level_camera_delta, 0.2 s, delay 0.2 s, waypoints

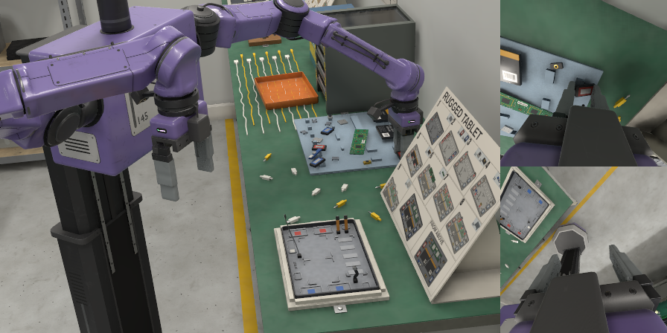R -148 549 1023, 0 100 0, -49 0 -87, 94. L 328 853 1645, 0 100 0, 20 0 -98, 33. Base. Camera 882, -4 46 88, 100 8 0

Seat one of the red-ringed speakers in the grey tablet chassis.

R500500500 L500500500500500500513 B500500500
